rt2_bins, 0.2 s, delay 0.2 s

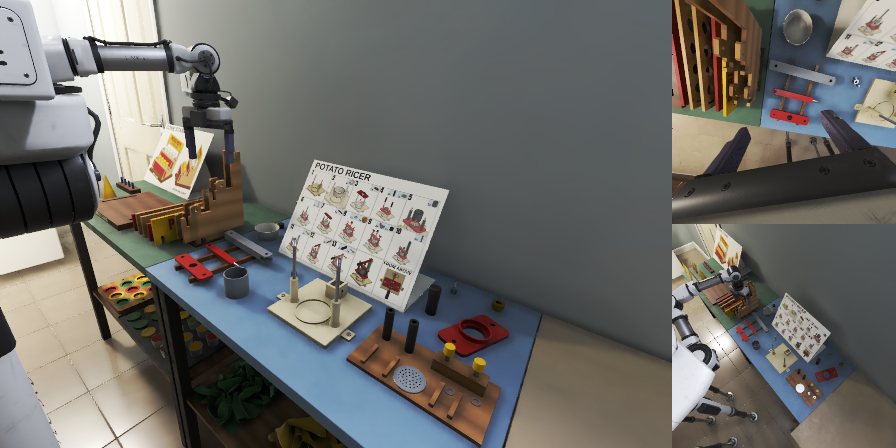R 676 171 286, -1 0 -100, 17 -98 0, 98. Base. Camera 66 -458 456, 85 37 -38, 42 -91 6

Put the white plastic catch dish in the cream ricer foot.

0 152 121 100 128 128 143 28 128 128 128
